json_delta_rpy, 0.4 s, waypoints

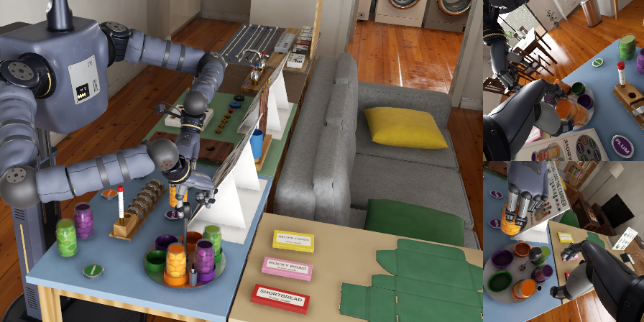R 552 -168 235, 1 1 -100, 44 90 2, 67, tips 15 5 124, 24 88 125, 6 87 125, -10 40 65, -21 39 59. L 430 -14 208, -1 0 -100, -18 98 0, 43, tips 15 -18 124, 24 -76 125, 6 -77 125, -10 -42 56, -22 -42 51. Base. Camera 1057 -1274 1034, -29 83 -48, 93 36 7

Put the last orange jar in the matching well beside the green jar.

{"right": {"position": {"x": -54.5, "y": -78.7, "z": 72.5}, "rotation": {"roll": -0.5, "pitch": 0.6, "yaw": 0.0}, "thumb": {"thumb_x": 0.1, "thumb_y": -0.3, "thumb_z": 0.0}, "index": {"index_x": 0.0, "index_y": 0.2, "index_z": 0.0}, "middle": {"middle_x": 0.0, "middle_y": 0.6, "middle_z": 0.0}, "ring": {"ring_x": 0.0, "ring_y": 0.0, "ring_z": 0.7}, "little": {"little_x": 0.2, "little_y": 0.0, "little_z": 0.2}}, "left": {"position": {"x": 61.6, "y": -24.4, "z": -55.7}, "rotation": {"roll": 0.3, "pitch": -0.2, "yaw": 18.1}, "grip": 0.30, "thumb": {"thumb_x": 0.9, "thumb_y": -14.3, "thumb_z": -2.4}, "index": {"index_x": -1.0, "index_y": 7.8, "index_z": -1.1}, "middle": {"middle_x": 0.0, "middle_y": 7.3, "middle_z": -1.5}, "ring": {"ring_x": 0.2, "ring_y": 0.1, "ring_z": 0.0}, "little": {"little_x": 0.6, "little_y": 0.5, "little_z": 0.8}}}
